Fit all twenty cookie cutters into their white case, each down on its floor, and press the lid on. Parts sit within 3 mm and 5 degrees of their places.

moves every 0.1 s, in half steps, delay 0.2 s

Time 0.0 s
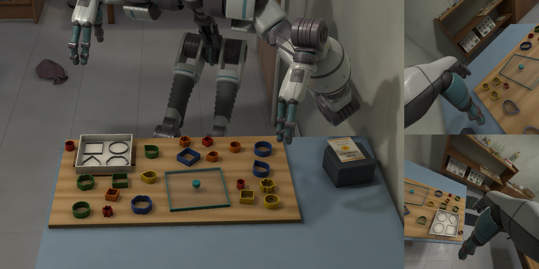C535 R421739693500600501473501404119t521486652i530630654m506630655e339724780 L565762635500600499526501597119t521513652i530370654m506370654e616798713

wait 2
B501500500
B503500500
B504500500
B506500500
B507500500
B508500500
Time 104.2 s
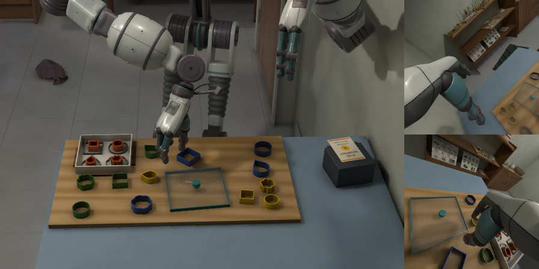C535 R486799645500600502443501418034t521520654i521596655m509554593e402699709 L558698611500600499526501597119t521513652i530370654m506370654e613723701

R595500455499460498500
R595500455499460498500
R595500455497462499500
R597500455497462497500e554538497
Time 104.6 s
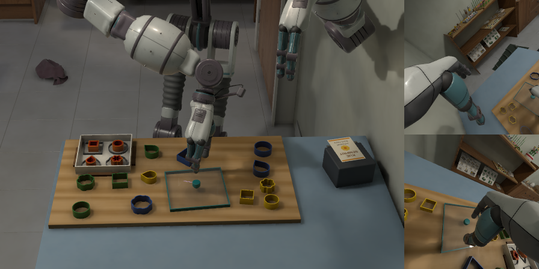C535 R506799635499600502468501405034t521520654i521596655m509554593e416699704 L558698610500600499526501597119t521513652i530370654m506370654e613723701

R597500455499460496500e547574507
R594502454499460496500e549592513
R593498452497462497500e560588516
R594500454497462499500e573578517
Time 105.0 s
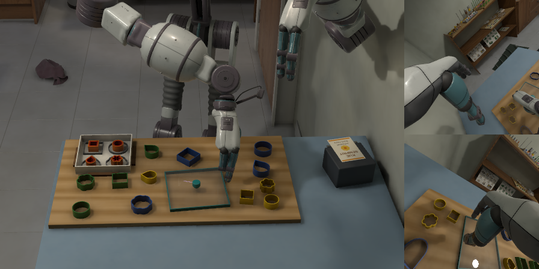C535 R526799626499600502496502400034t521520654i521596655m509554593e428706703 L558698611500600499526501597119t521513652i530370654m506370654e613723701

R590502455497462499500e582548512
R580502461497468499500
R563504468497474497500
R544520479497482497500
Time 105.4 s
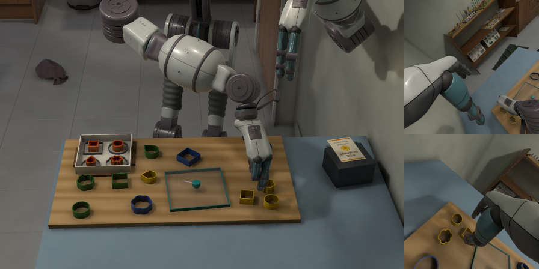C535 R545799616499600502523502403034t521520654i521596655m509554593e444720706 L558698610500600499526501597119t521513652i530370654m506370654e613723701

R525536485497490499500
R510546492499496498500
R503544497499498498500
R499528498
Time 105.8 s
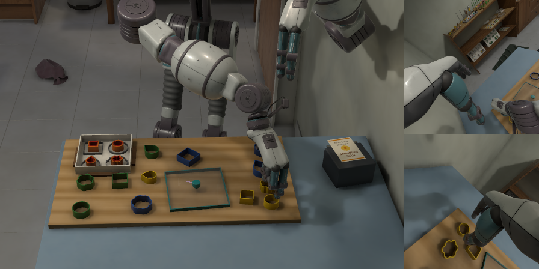C535 R554803613499600501534501406034t521520654i521596655m509554593e456720707 L558698611500600499526501597119t521513652i530370654m506370654e613723701

R500510500
hold
hold
R500512500
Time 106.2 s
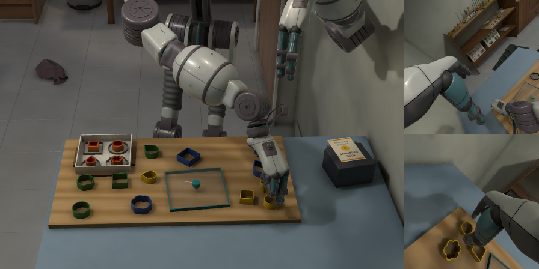C535 R554808612500600501534501406034t521520654i521596655m509554593e459723708 L558698610499600499526501597119t521513652i530370654m506370654e613723701

R502522499
R502528499
R499522498
R497512499
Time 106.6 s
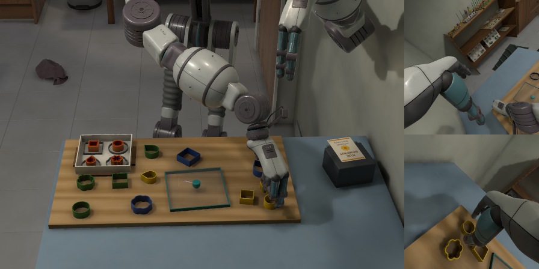C535 R554811612500600501534501406034t521520654i521596655m509554593e460724709 L558698611499600499526501597119t521513652i530370654m506370654e613723701

hold
R500500500
hold
Rt500502500i500498500
Rt500506500i500495500
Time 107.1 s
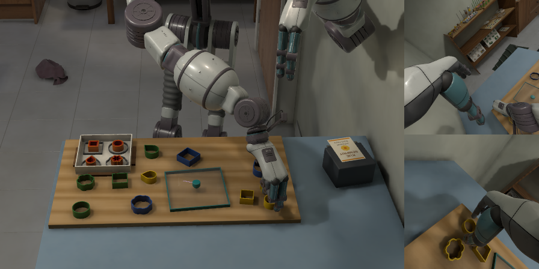C535 R554813612500600500534500406034t521520654i521596655m509554593e461726709 L558698611499600499526501597119t521513652i530370654m506370654e613723701

Rt500509500
Rt500505500i501495500
Rt500504500i501495500
Rt500504500i501495500
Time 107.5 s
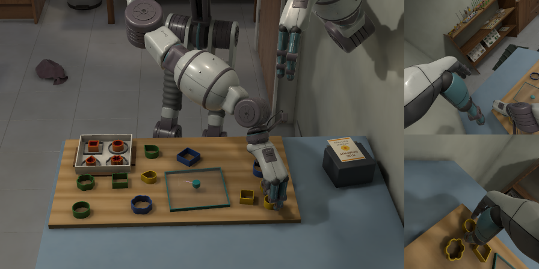C535 R554813612500600500534501406025t521527654i522591655m509554593e461726709 L558698610499600499526501597119t521513652i530370654m506370654e613723701

Rt500502499i500498499
Rt500506499i500495499m500500497
Rm500499496
Rm500500496
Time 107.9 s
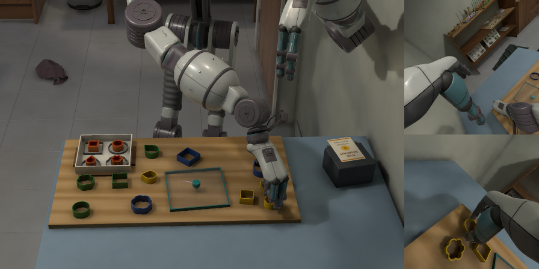C535 R554813612500600500534501406023t521528653i522588654m509554593e461726709 L558698611499600499526501597119t521513652i530370654m506370654e613723701

Rt501506499i501494499m500500496
Rm500500496
Rm500500496
R500498500
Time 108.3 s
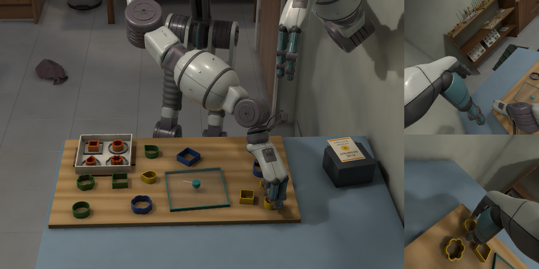C535 R554813612500600500534500406021t521529653i522588654m509554587e461726709 L558698611499600499526501597119t521513652i530370654m506370654e613723701

R500482500m500500497
R498462501
R492452503m500501497
R484452508
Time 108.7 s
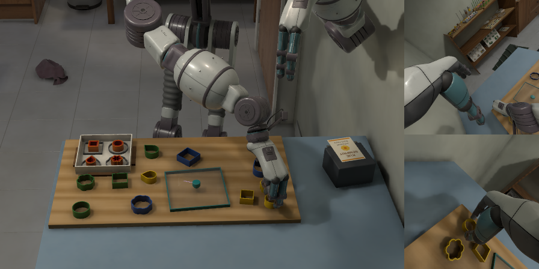C535 R554811612500600500534500406021t521529653i522588654m509554583e461725709 L558698610499600499526501597119t521513652i530370654m506370654e613723701

R468454519502496499500
R448456528501494502500e410486490
R427474539502490499500
R411490549502488499500 L498500501
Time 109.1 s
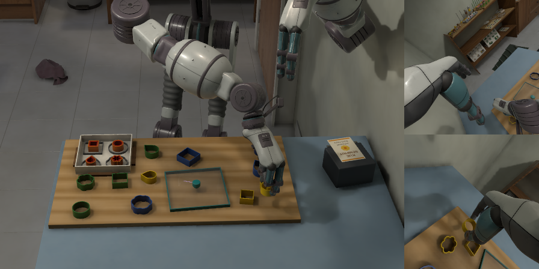C535 R549801615500600500536500407022t522529653i522588654m509555581e452720706 L558698610499600499526501597119t521513652i530370654m506370654e613723701

R399498551502488499500
R400500555502488499500
R401504557503488501500
R403504556503488501500
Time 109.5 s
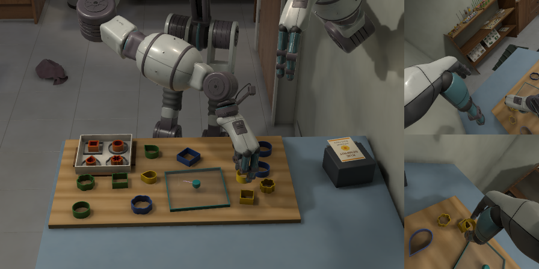C535 R531798625500600500542500409022t522529653i522588654m509555580e427719707 L558698610499600499526501597119t521513652i530370654m506370654e613723701

R402502554502488499500e390496537
R402502552504488499500e394496542
R402502552504488499500
R402502554503488501500
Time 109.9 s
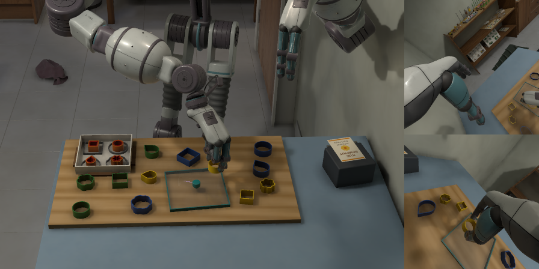C535 R512799636500600500550500413022t522529653i522588654m509555580e403718713 L558698611499600499526501597119t521513652i530370654m506370654e613723701

R400504555503488501500
R402502554502486499500
R402502554502488499500
R402502554502488499500
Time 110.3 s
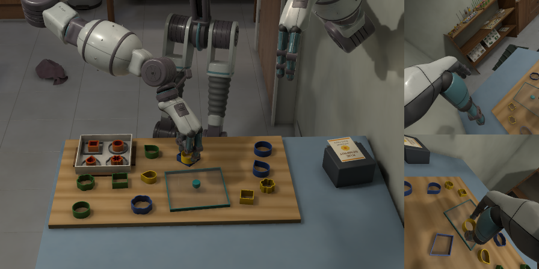C535 R491799647500600500557500418022t522529653i522588654m509555580e382716723 L558698611499600499526501597119t521513652i530370654m506370654e613723701

R400504555503488501500
R400502555503488501500
R402502554502488499500
R402502554502488499500
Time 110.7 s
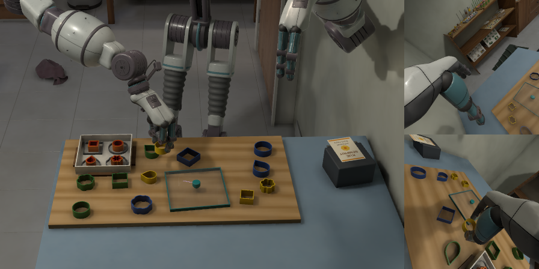C535 R471799658500600500564500423022t522529653i522588654m509555580e364711736 L558698611499600499526501597119t521513652i530370654m506370654e613723701

R402504554502488499500
R403502552502488499500e443458568
R416502545502490499500
R433502533502492499500e468452536
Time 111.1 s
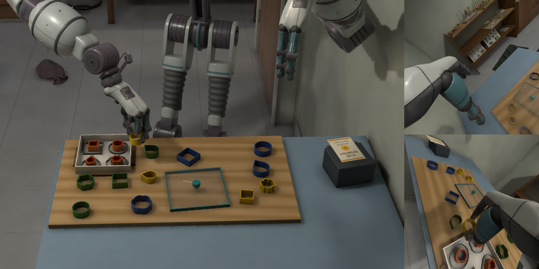C535 R452799670500600500570500429022t522529653i522588654m509555580e349706751 L558698611499600499526501597119t521513652i530370654m506370654e613723701

R458516525503494501500e485452507
R472524511503496501500e499458490
R489532506e506482487
R494530502e506502492
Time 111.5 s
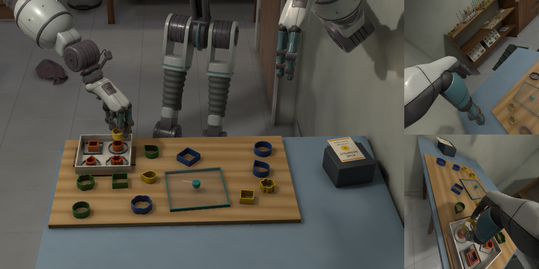C535 R439801677500600500574500433022t522529653i522588654m509555580e342697760 L558698611499600499526501597119t521513652i530370654m506370654e613723701

R499520503e504508494
hold
hold
hold
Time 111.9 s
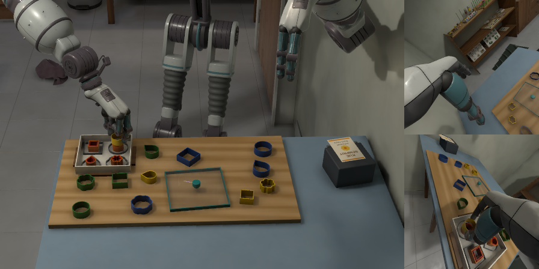C535 R438806677500600502574501433022t522529653i522588654m509555580e343695758 L558698610499600499526501597119t521513652i530370654m506370654e613723701

hold
R499502498498500501500
R497502499497500499500
R498504501
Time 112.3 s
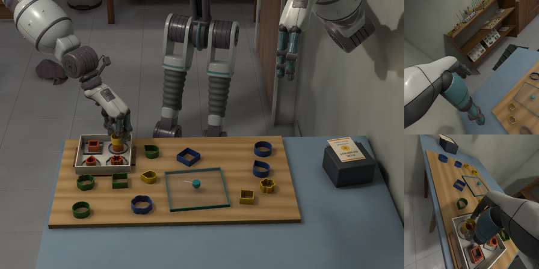C535 R438805677500600501574501433022t522529653i522588654m509555580e343695758 L558698611499600499526501597119t521513652i530370654m506370654e613723701

R498504501
R500508500
R500510500
R500512500
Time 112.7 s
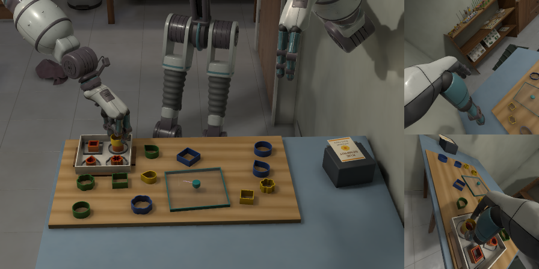C535 R438806677501600500574500433022t522529653i522588654m509555580e343696758 L558698611499600499526501597119t521513652i530370654m506370654e613723701

R502510499
R502510499
R500510500
R500512500
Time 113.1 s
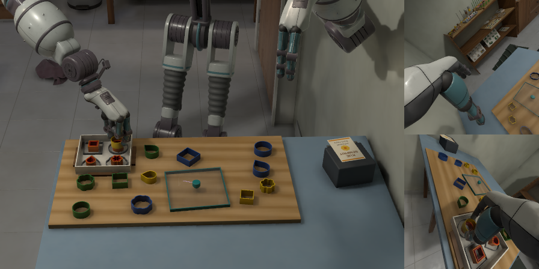C535 R438809677501600501574500433022t522529653i522588654m509555580e343697758 L558698611499600499526501597119t521513652i530370654m506370654e613723701

R500512500
R502510499e504498492
R500510500e505492490
Re504494492
